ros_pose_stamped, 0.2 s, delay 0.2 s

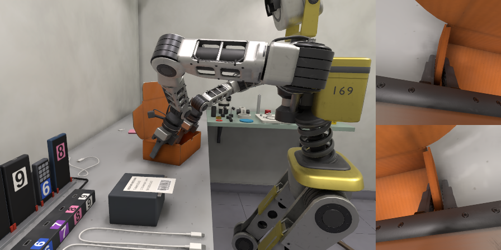R 472 -251 24, 47 -11 -87, -10 -99 7, 16. L 495 -21 32, 49 -1 -87, -10 -99 -5, 14. Base. Camera 140 786 354, 26 -94 -23, -96 -28 2
right_pose: {position: {x: 0.4721, y: -0.2510, z: 0.0244}, orientation: {x: 0.967, y: -0.041, z: 0.246, w: 0.045}}
right_gripper: {position: 0.0156}
left_pose: {position: {x: 0.4949, y: -0.0211, z: 0.0317}, orientation: {x: -0.966, y: 0.057, z: -0.251, w: 0.011}}
left_gripper: {position: 0.0136}
base: {forward: 0.0000, left: 0.0000, turn_left: 0.000}

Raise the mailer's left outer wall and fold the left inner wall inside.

right_pose: {position: {x: 0.4718, y: -0.2527, z: 0.0197}, orientation: {x: 0.966, y: -0.041, z: 0.249, w: 0.049}}
right_gripper: {position: 0.0153}
left_pose: {position: {x: 0.4974, y: -0.0168, z: 0.0334}, orientation: {x: -0.966, y: 0.056, z: -0.251, w: 0.022}}
left_gripper: {position: 0.0068}
base: {forward: 0.0001, left: 0.0000, turn_left: 0.000}
